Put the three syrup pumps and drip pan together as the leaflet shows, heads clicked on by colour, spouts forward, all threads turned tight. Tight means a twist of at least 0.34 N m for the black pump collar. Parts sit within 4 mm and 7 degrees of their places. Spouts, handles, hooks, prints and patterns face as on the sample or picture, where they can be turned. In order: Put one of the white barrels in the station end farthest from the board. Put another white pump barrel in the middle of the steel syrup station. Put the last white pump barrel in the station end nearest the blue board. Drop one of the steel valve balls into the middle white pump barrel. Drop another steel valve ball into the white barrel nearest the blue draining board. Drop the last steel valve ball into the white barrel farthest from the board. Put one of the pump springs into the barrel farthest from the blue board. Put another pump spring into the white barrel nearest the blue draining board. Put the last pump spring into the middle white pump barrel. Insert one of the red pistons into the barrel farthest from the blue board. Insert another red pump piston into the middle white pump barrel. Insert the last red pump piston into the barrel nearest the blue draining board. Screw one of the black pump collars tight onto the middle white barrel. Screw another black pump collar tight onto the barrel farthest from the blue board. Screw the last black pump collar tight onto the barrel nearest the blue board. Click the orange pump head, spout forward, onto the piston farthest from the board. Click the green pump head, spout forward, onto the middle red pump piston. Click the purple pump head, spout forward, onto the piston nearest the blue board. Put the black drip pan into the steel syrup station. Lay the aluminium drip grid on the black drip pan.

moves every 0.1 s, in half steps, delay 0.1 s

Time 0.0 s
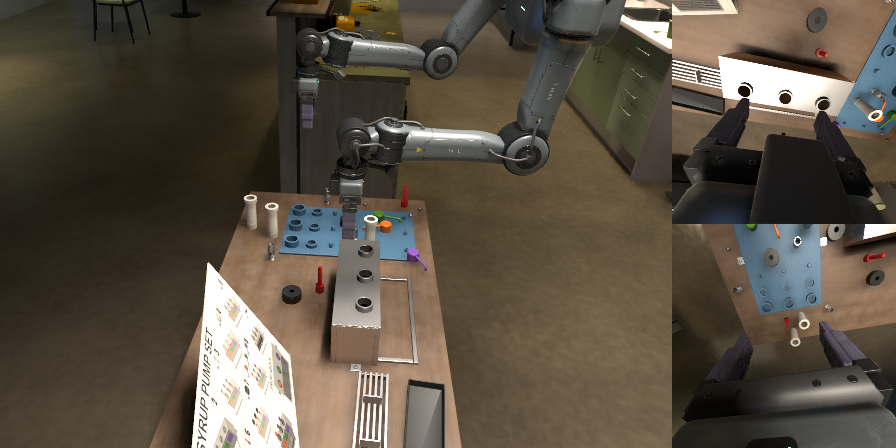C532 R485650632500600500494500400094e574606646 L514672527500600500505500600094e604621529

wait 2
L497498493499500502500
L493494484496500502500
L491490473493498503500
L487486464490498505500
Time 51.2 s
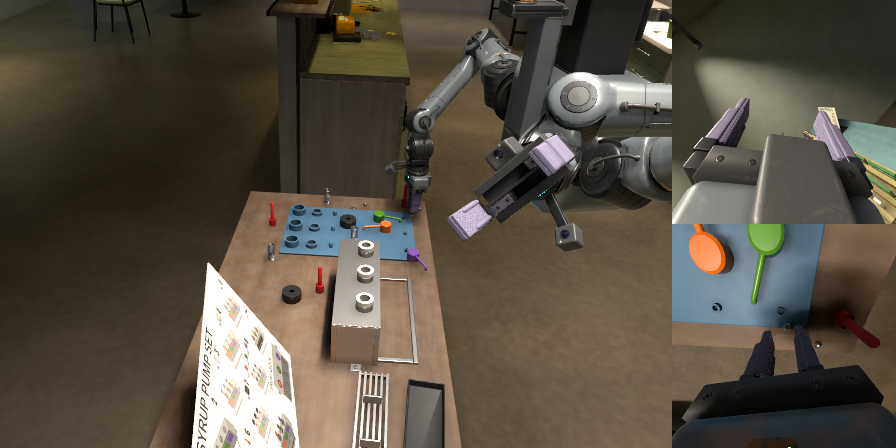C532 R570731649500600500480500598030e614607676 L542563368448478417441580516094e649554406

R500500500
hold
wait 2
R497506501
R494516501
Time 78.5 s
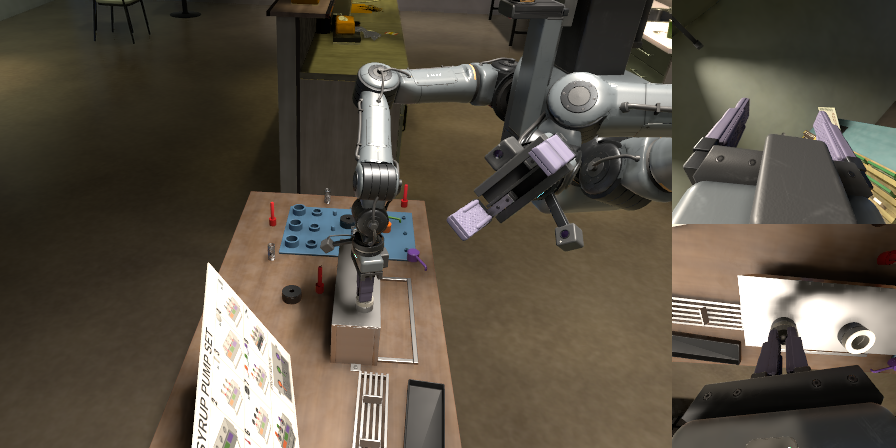C532 R523704501500600500479500598023e527604568 L542563368448478417441580516094e649554406

R500498500
R499490502
R496482507500500500514
R486480519501502503500
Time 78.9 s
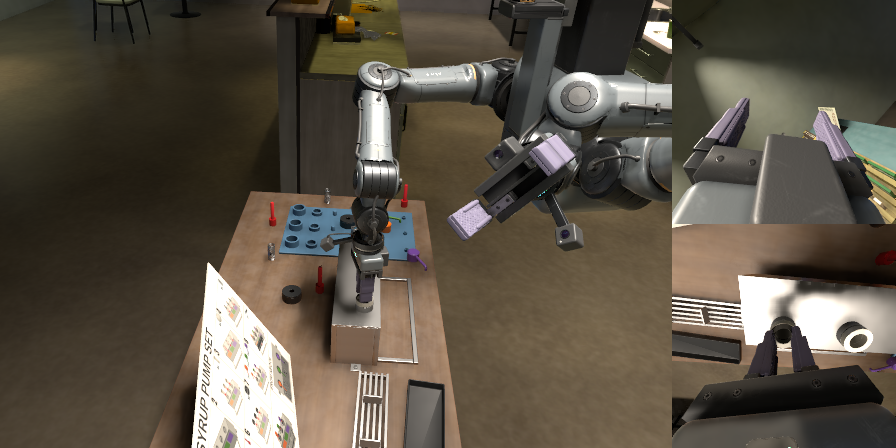C532 R523703502500600500479500598030e527603568 L542563368448478417441580516094e649554406

R474482535501504503500
R460490558500504504500
R450500575500506504500
R443508585500506504500
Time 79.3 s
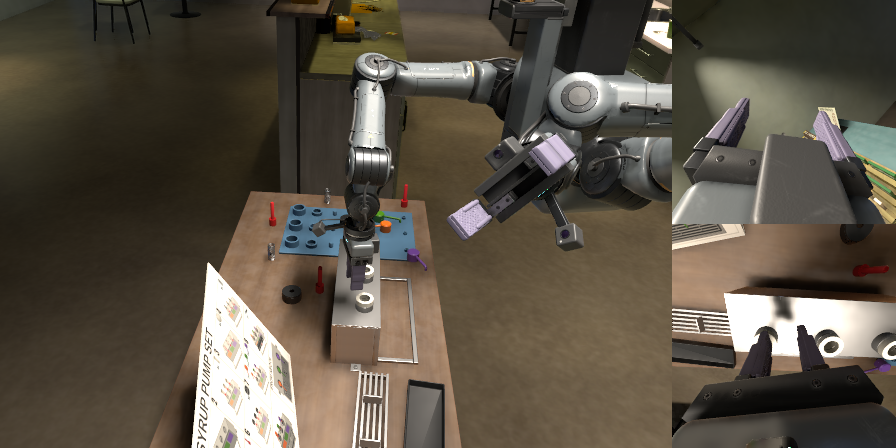C532 R516700511497600500482500598037e525600576 L542563368448478417441580516094e649554406

R440514587500506507500
R440520587499508509500e499496567
R440524587499510509500
R441526586499508509500
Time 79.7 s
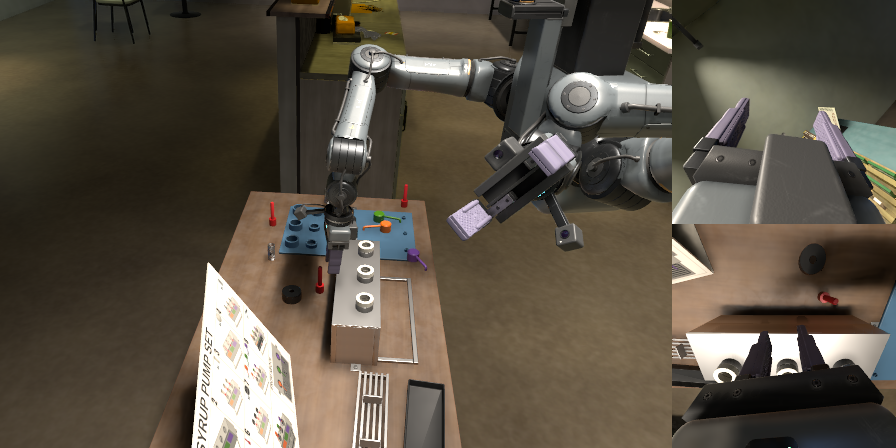C532 R501704533491600500489499599037e524600596 L542563368448478417442580516094e649555406

R441530586499508509500
R442530584500508507500
R442530587500506507500
R441530586499506509500
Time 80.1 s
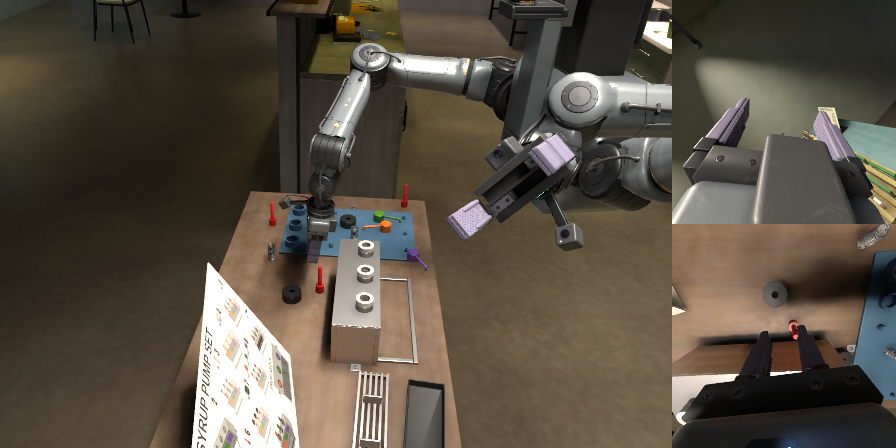C532 R490710549486599500494499600037e525602606 L542563368448478417442580516094e649554406

R441530586499508509500e511508544
R442528584500508507500e512520542 Le501502498
R441528586500508507500e514532546 Le501498498
R442530587498508508500
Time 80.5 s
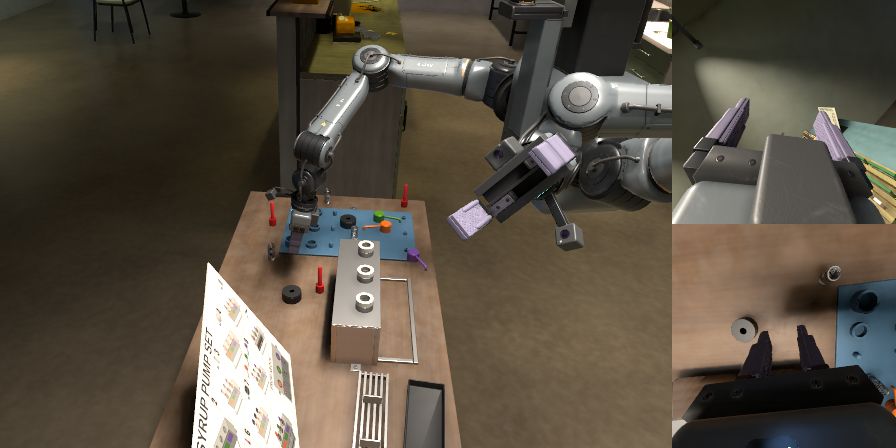C532 R475717571480598501500499600037e528608618 L542563368448478417441580516094e649555406

R444528580498506508500
R453522570500506507500
R463516552501504506500
R476512535500502504500
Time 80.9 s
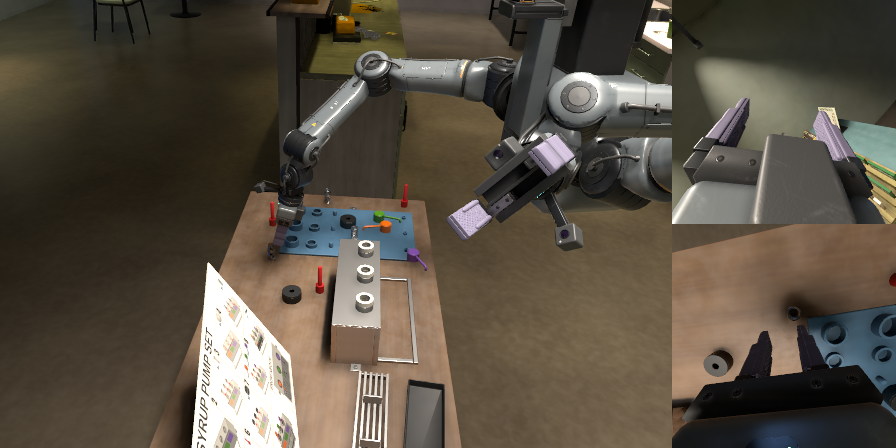C532 R465722585476597501504500600037e529612622 L542563368448478417441580516094e649554406

R486506519
R494504510
R497502501500502500500
hold
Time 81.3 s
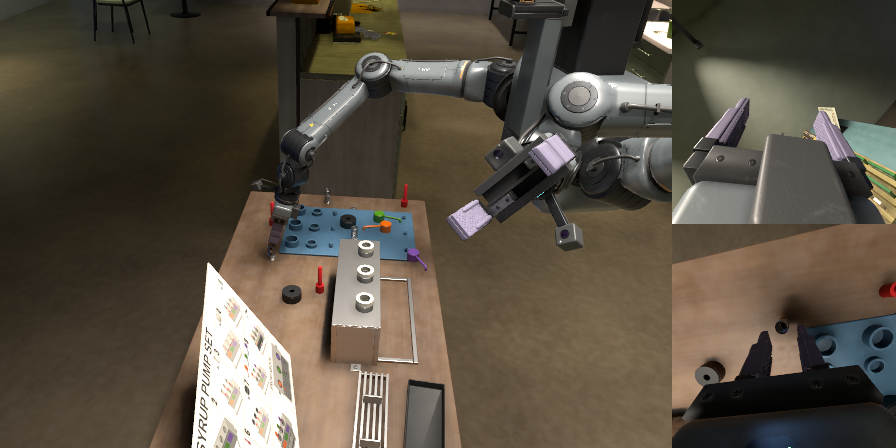C532 R462723589474597501505500600037e530613624 L542563368448478417441580516094e649554406

hold
hold
R497508498
R494518494
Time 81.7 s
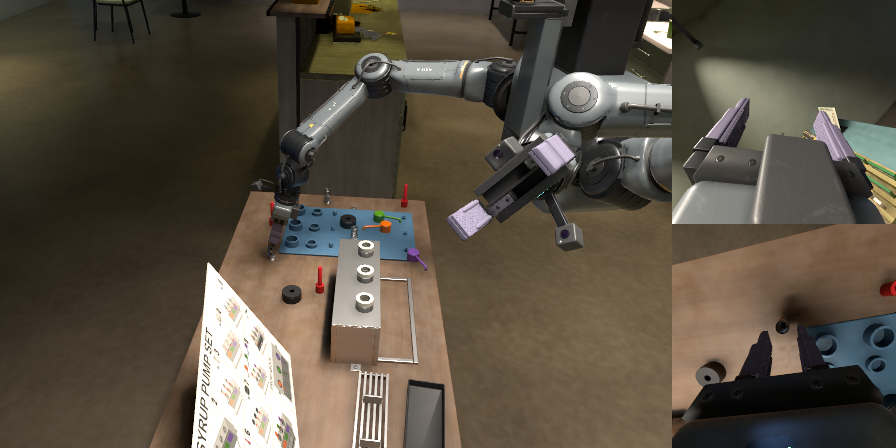C532 R462723589474597501506500600037e530613623 L542563368448478417441580516094e649554406

R491528495
R489534498e499534486
R493532500e502534489
R494522501
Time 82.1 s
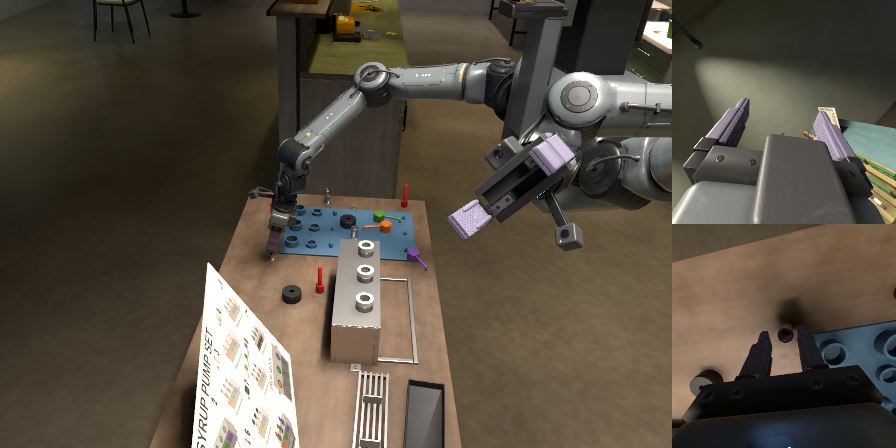C532 R460731588474597501506500600037e529620620 L542563368448478417441580516094e649554406

R497510501
hold
R500500500500500500478
hold
hold
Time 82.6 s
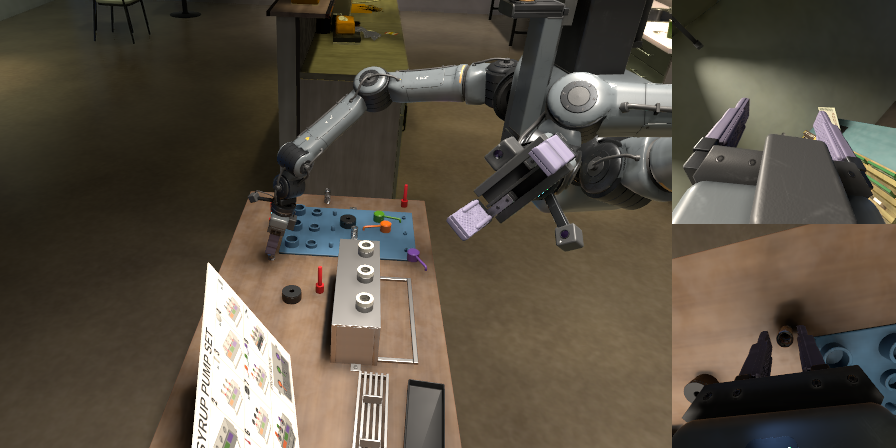C532 R460732588474597501506500600037e529621619 L542563368448478417441580516094e649554406

hold
hold
hold
hold
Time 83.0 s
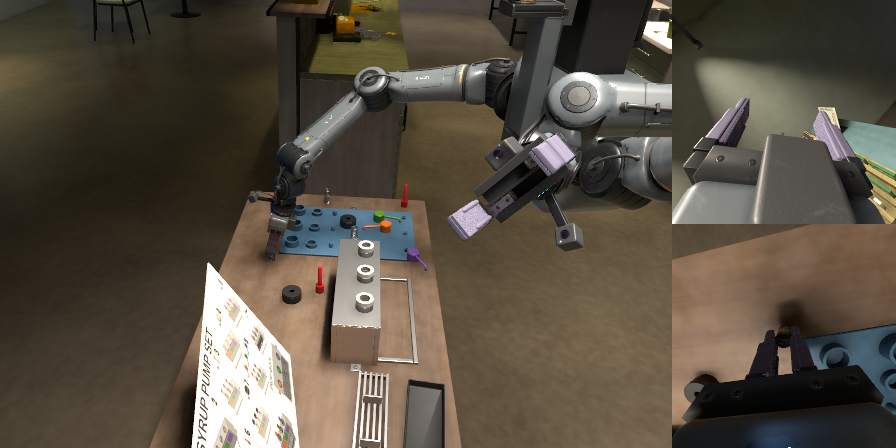C532 R460732588474597501506500600021e529621619 L542563368448478417441580516094e649554406

hold
R500492500
R501480498
R506462490
R515452479
R531454458
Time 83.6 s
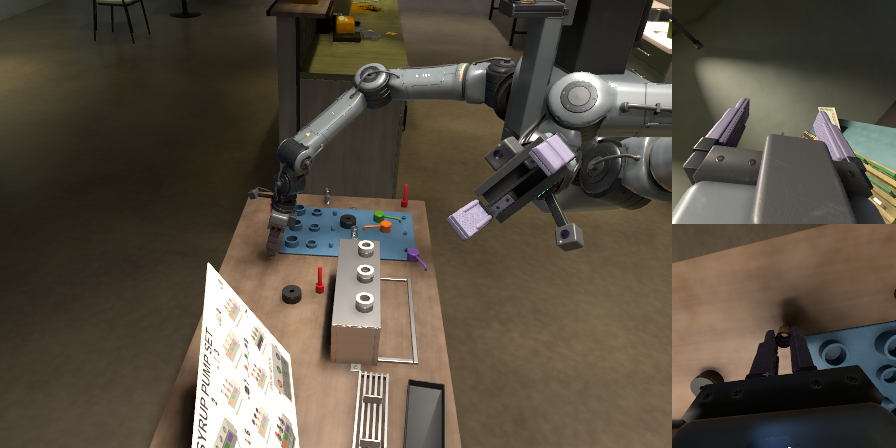C532 R460727587474597501506500600021e529618621 L542563368448478417441580516094e649554406

R545458438
R554460427
R557462422
R558462421e491476480
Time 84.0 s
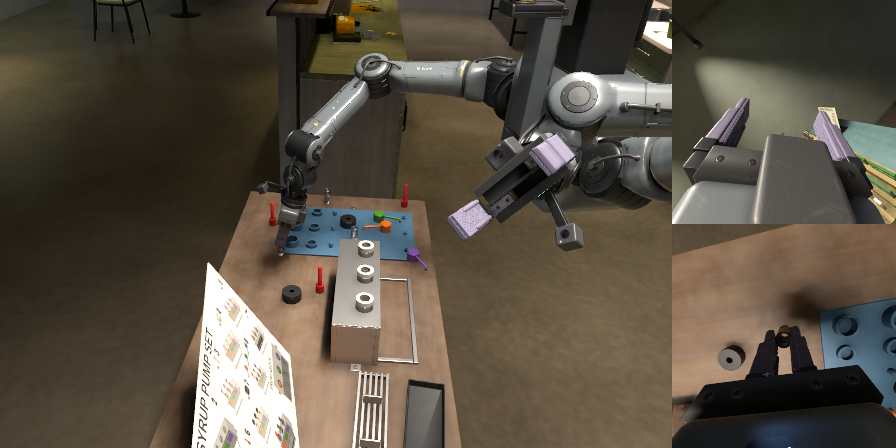C532 R469718575474597501506500600021e529612622 L542563368448478417441580516094e649554406

R558460421e488478469
R557460422e488478467
R557462422
R556460420
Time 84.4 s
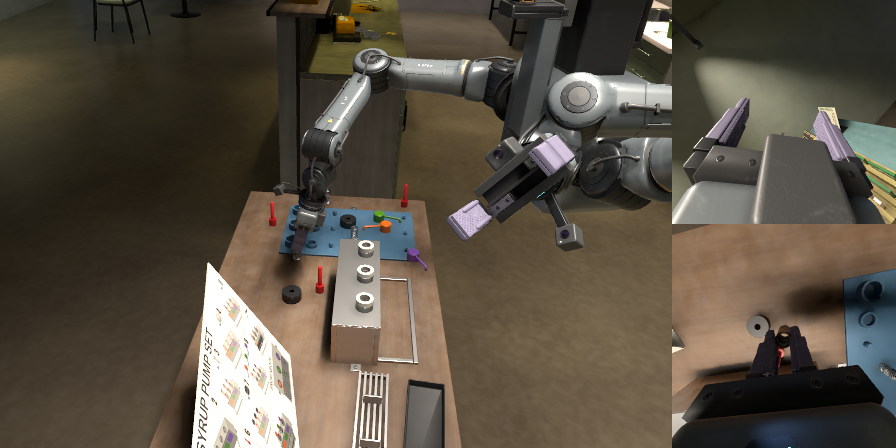C532 R482709558474597501506500600021e527608616 L542563368448478417441580516094e649554406

R558462421
R558462421
R558464421e490468428
R557464418e494456419
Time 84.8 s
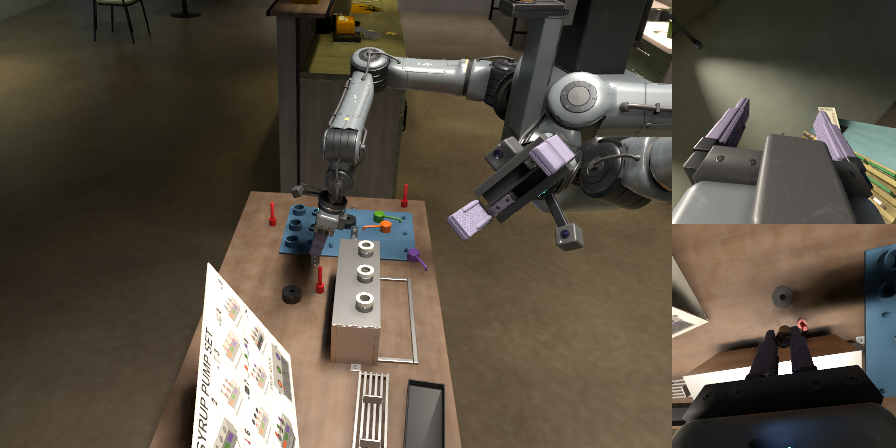C532 R497699538474597501506500600021e524602601 L542563368448478417441580516094e649554406

R558466421e499454417
R561470420e505458416
R559474419e510462410
R559480419e517464407
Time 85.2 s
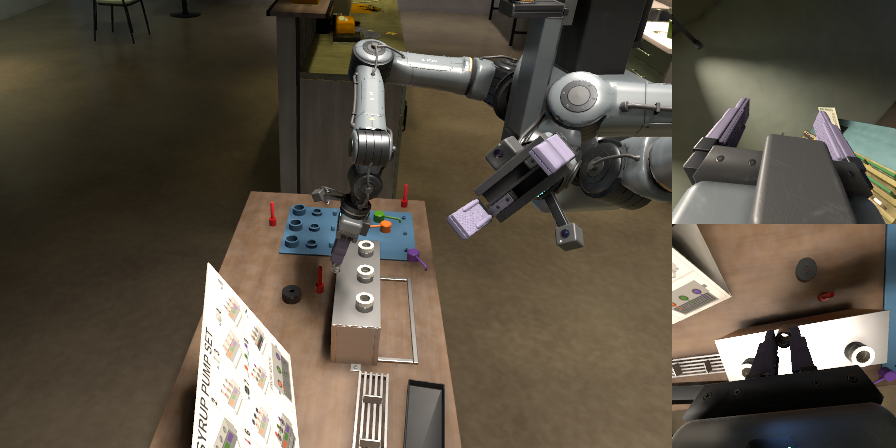C532 R510692520474597502506500600021e525593582 L542563368448478417441580516094e649554406

R555484421e518478417
R546500437e515500434
R536512452e515502446
R522516471e513496459
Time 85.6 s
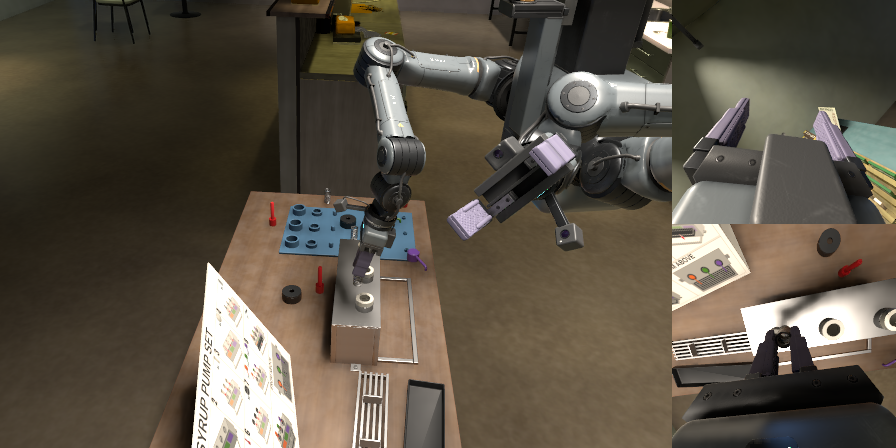C532 R520690506474597502506500600021e528590569 L542563368448478417441580516094e649554406

R511512486e509492477
Re504496490
R500502500
hold
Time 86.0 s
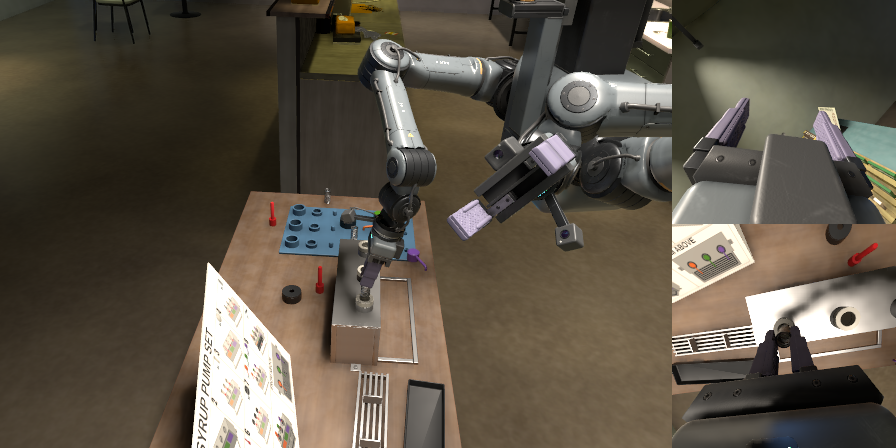C532 R524693502475597502506500600021e530589563 L542563368448478417441580516094e649554406

hold
hold
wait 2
R498506499
R499514497
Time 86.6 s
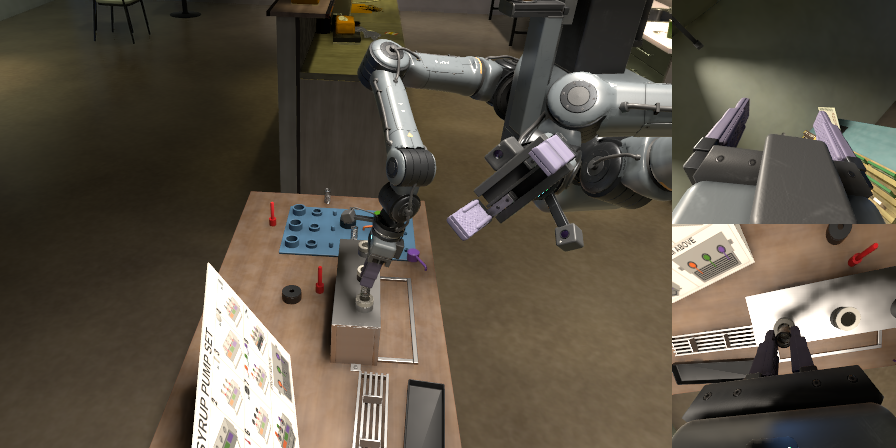C532 R524693502475597501506500600021e530590563 L542563368448478417441580516094e649554406

R501516498
R500516500
hold
R500502500
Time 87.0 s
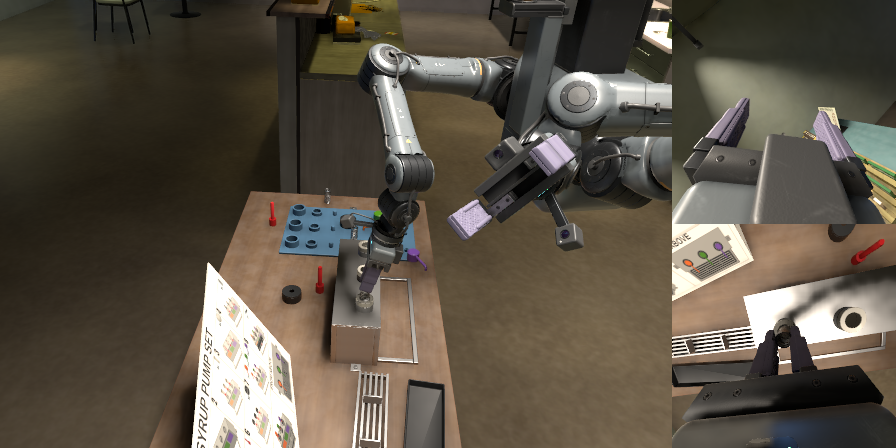C532 R523696501475597502506500600021e530592562 L542563368448478417441580516094e649554406

hold
hold
R500506500
R500514500
R500522500
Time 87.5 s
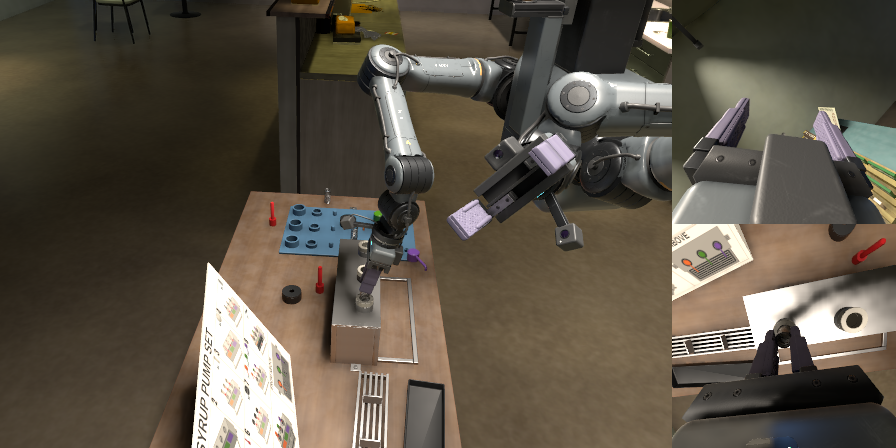C532 R524697501475597501506500600021e530592562 L542563368448478417441580516094e649554406

R500528500
R500526500
R500516500
R500508500
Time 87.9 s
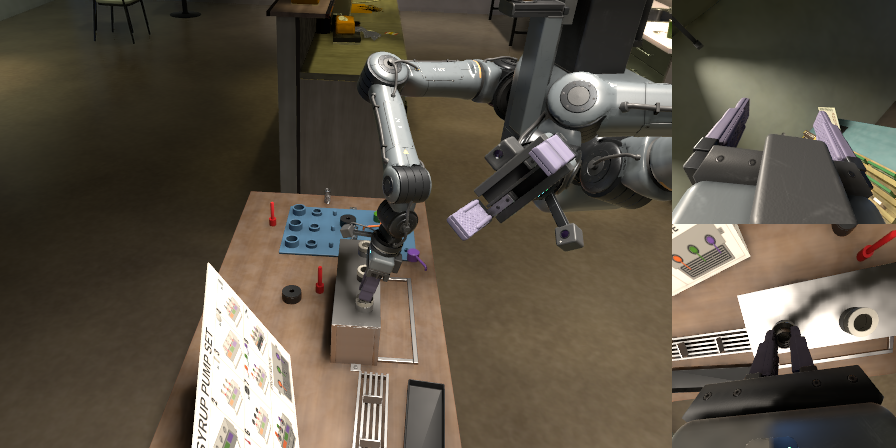C532 R523703501475597502506500600021e529596561 L542563368448478417441580516094e649554406

hold
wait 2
R500498500500500500514
hold
R500500500
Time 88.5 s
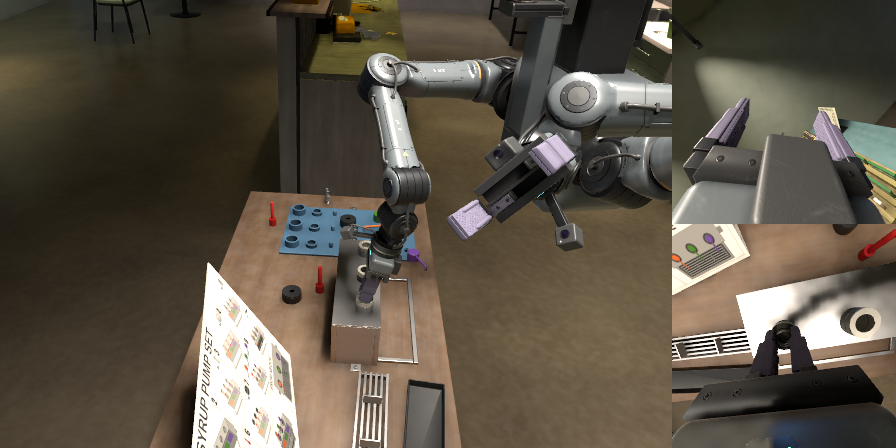C532 R523703501475597501506500600021e529597561 L542563368448478417441580516094e649554406

hold
hold
hold
R502496501
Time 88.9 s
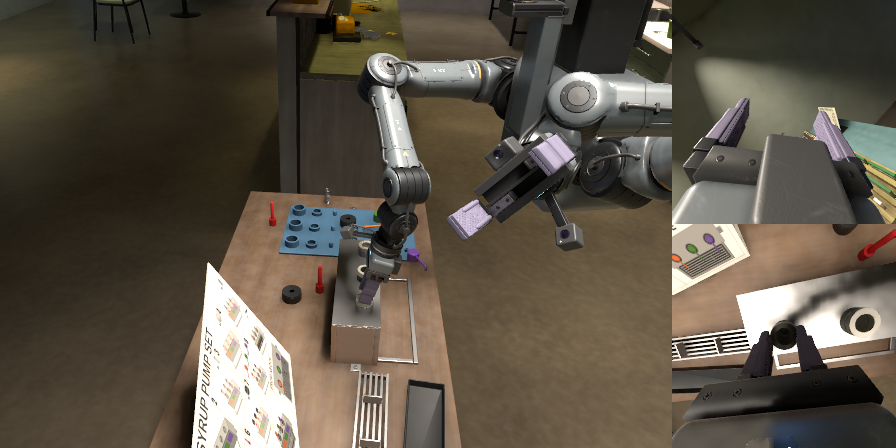C532 R523703501475597501506500600035e529597561 L542563368448478417441580516094e649554406

R500486504
R500482516500500500503
R498482534499502497500
R497488555499504497500
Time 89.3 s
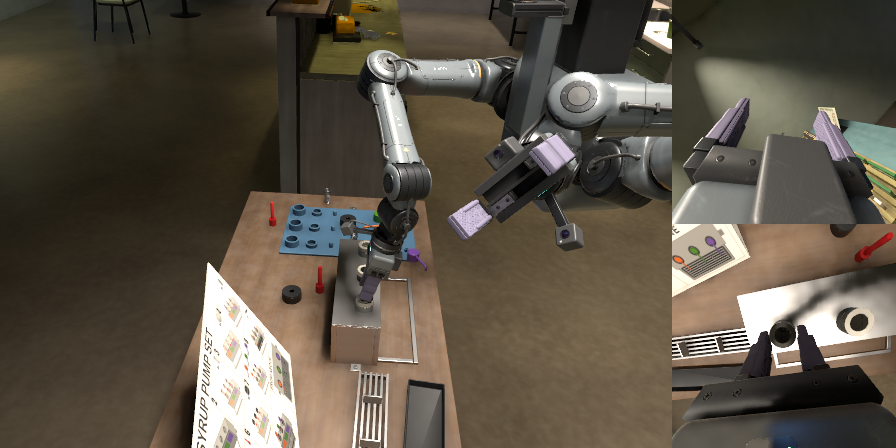C532 R524700504475597501506500600038e528594565 L542563368448478417441580516094e649554406

R497494573500506496500e485484566
R500500589499506494500e486486580
R499500598497506493500e488488596
R497498604498506492500
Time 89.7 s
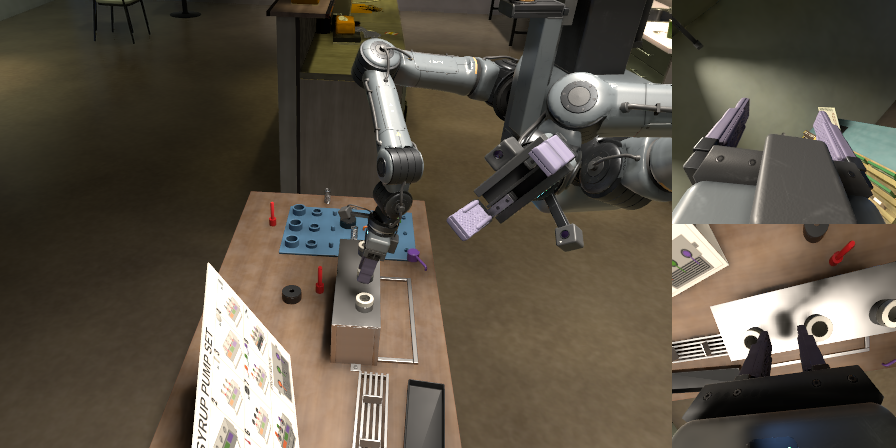C532 R523699521478598501510501599038e525591583 L542563368448478417442580516094e649554406

R498500607500506493500
R499500605500508493500
R500498603498508492500e517490606
R497500604498508492500
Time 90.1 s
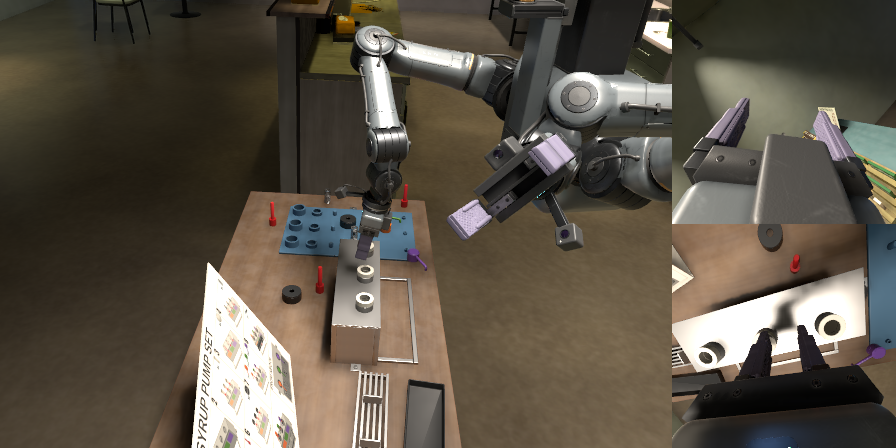C532 R523699544484599501516502599038e527589607 L542563368448478417442580516094e649554406

R497506604500508493500
R500512603500506493500e538528615
R499518600498506492500e547548618
R498526602500508493500e554550608
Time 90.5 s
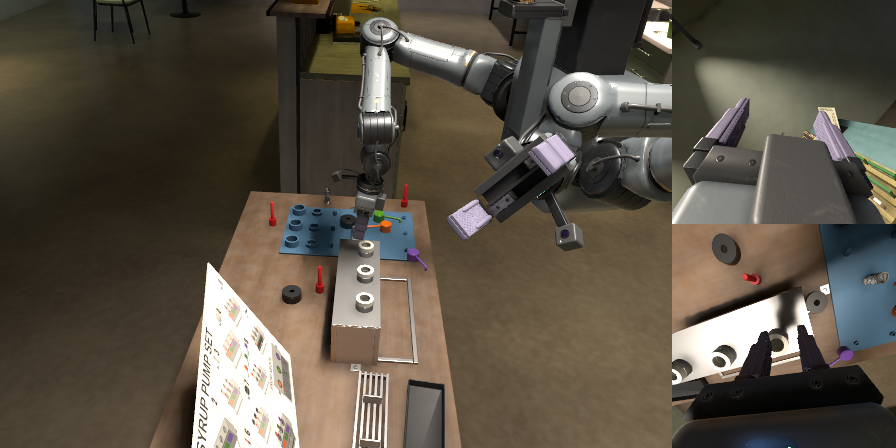C532 R522700564489599500520502598038e532592626 L542563368448478417442580516094e649554406

R498534599501506494500e553534586
R497540597500506493500e556534577
R497546592499506494500e559544572
R500550592500506496500e555540560
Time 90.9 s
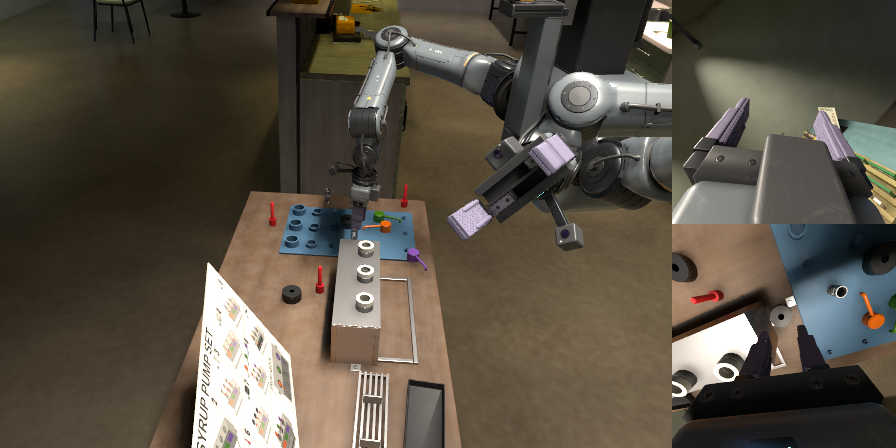C532 R521708589495600500526501597038e548604651 L542563368448478417441580516094e649554406

R500552589500506496500e553536547
R497546578499506494500e545528537
R498536564500504496500
R498526546501502498500
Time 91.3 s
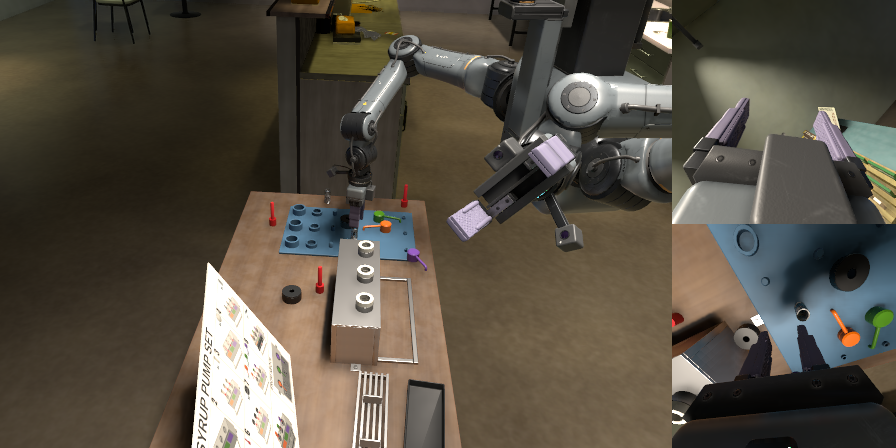C532 R522718605499600500530501596038e556609658 L542563368448478417442580516094e649554406

R499518528
R502510513500502500500
R500504504
hold
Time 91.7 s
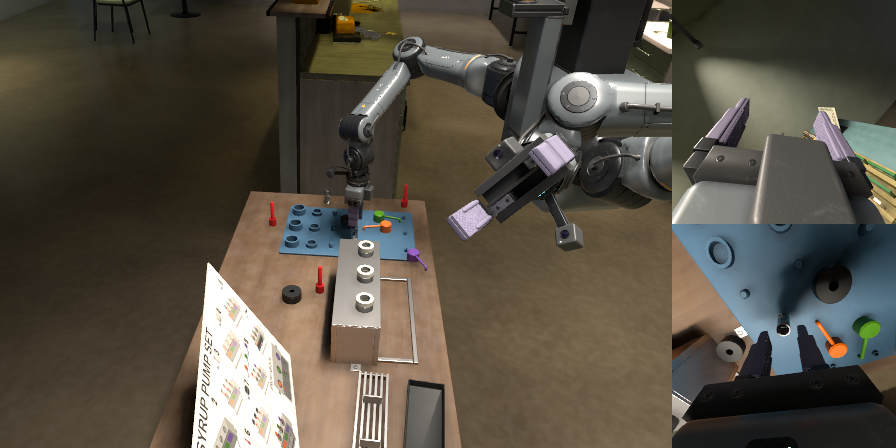C532 R521722612500600500531500595038e559610660 L542563368448478417441580516094e649554406

hold
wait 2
R498506499
R498516499
R499526497
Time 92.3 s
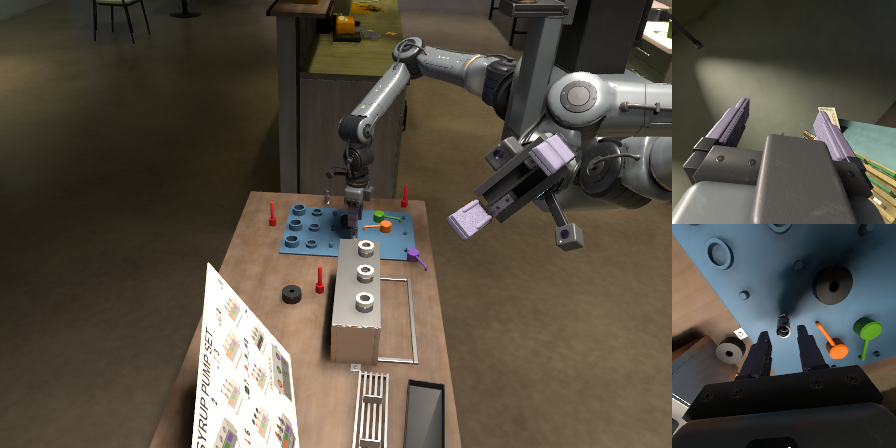C532 R521723613500600500531500595038e559611660 L542563368448478417441580516094e649554406

R499532497
R500528500
R500520500
hold
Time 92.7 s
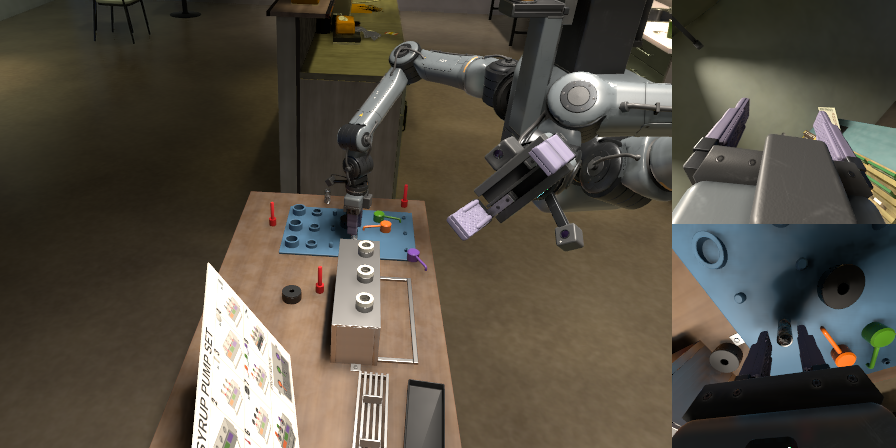C532 R521729612500600500531500595038e556613658 L542563368448478417441580516094e649554406

hold
R498500499498500499478
hold
R500500500
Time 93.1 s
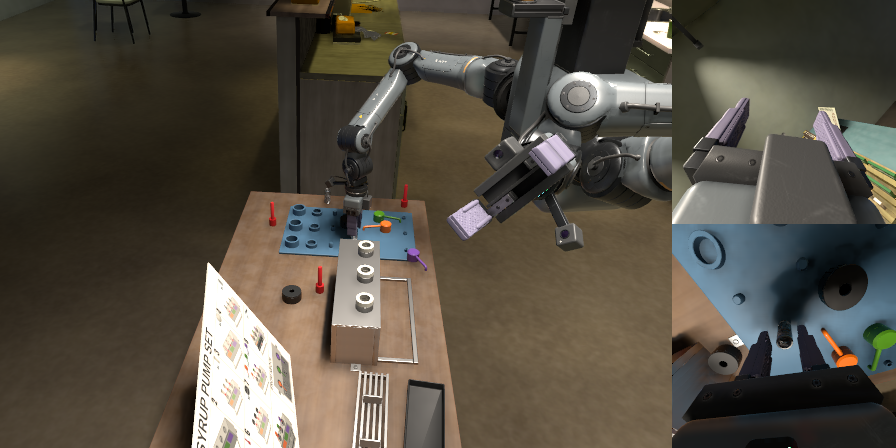C532 R521730612500600500531500595038e556614658 L542563368448478417441580516094e649554406

hold
hold
hold
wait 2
R500490500
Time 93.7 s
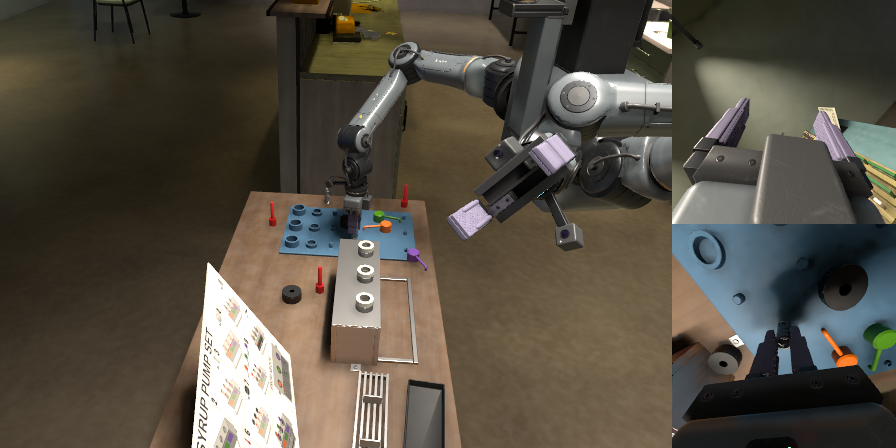C532 R521730612500600500531500595021e556614658 L542563368448478417441580516094e649554406

R499476497
R501458487
R502444473
R505438449e482478487
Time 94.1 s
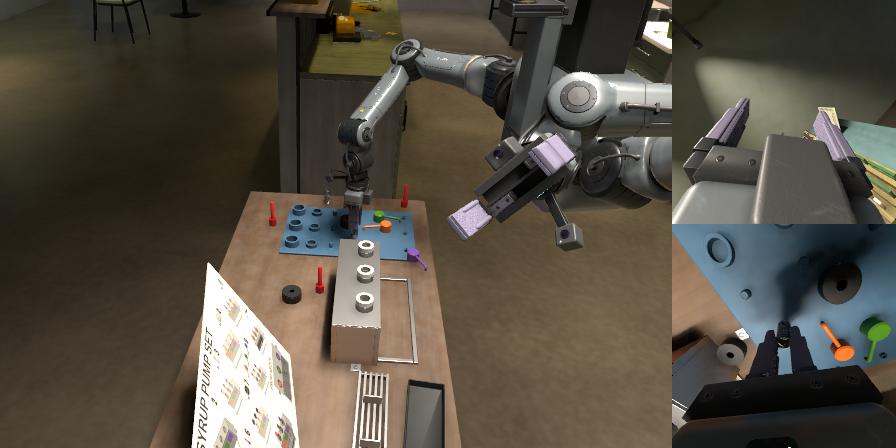C532 R521723610500600500531500595021e557612659 L542563368448478417441580516094e649554406

R507436427e466474475
R507436415
R508436414
R509436412
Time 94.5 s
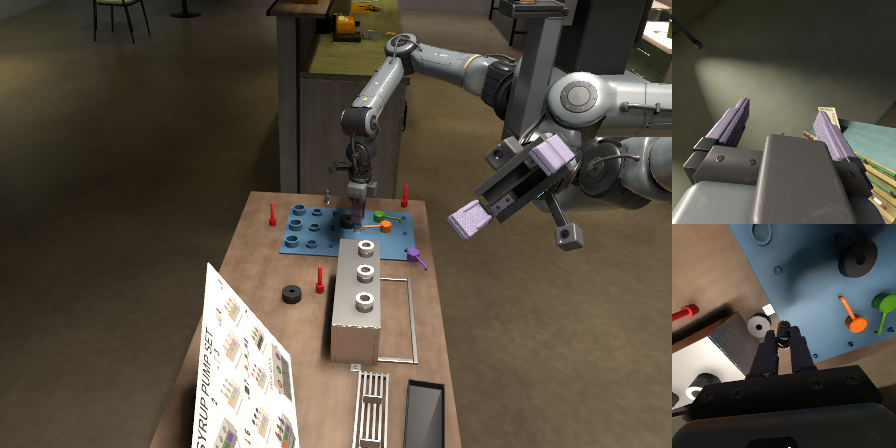C532 R523709594500600500531500595021e552607655 L542563368448478417441580516094e649554406

R509436412
R508438411e450466439
R507442413e451454430
R507456420e458450427
